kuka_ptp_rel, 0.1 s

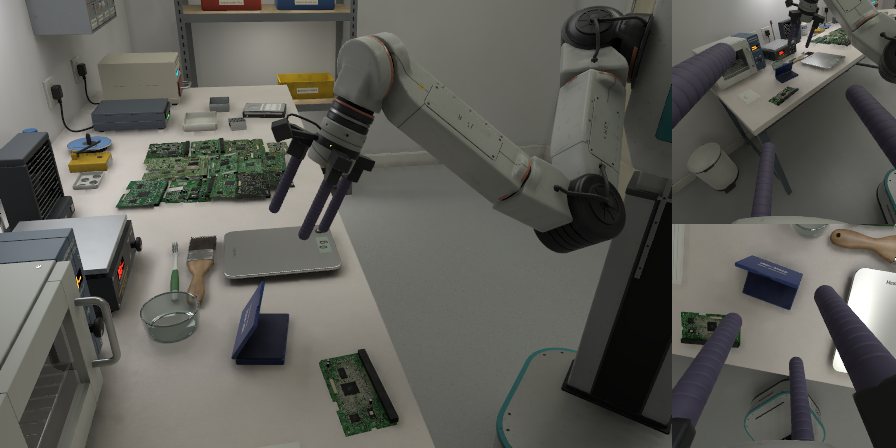R joints 52 -17 -136 107 -87 128 66, 640 -490 181, 40 -22 -89, 13 -94 30, 80. L joints 123 44 29 97 63 -67 69, 635 100 275, 10 -99 -7, -99 -10 3, 116. Torso joints 729. Camera 1182 -60 552, -73 -49 -48, -57 82 1

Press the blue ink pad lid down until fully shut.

R: PTP_REL {A1 0.07, A2 0.34, A3 -0.71, A4 -2.90, A5 -1.12, A6 -0.80, A7 8.92}
L: PTP_REL {A1 -0.05, A2 -0.01, A3 0.01, A4 -0.01, A5 0.01, A6 0.00, A7 -0.05}
